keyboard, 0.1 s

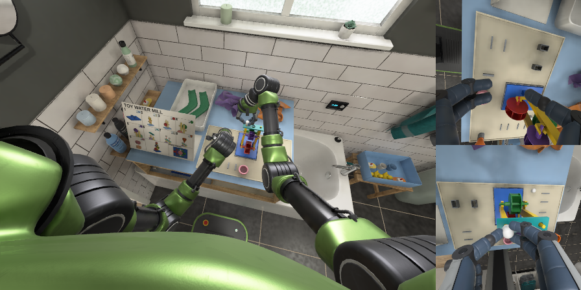R 152 673 501, 15 99 -2, 98 -15 -12, 8, tips 0 -16 145, 12 10 146, -12 8 147. L 31 753 403, 1 98 18, 12 -18 98, 48, tips 0 33 130, 12 -32 131, -12 -32 131. Base. Camera 929, 0 88 48, 100 0 0

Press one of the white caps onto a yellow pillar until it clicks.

R> f3 x8 L> x1
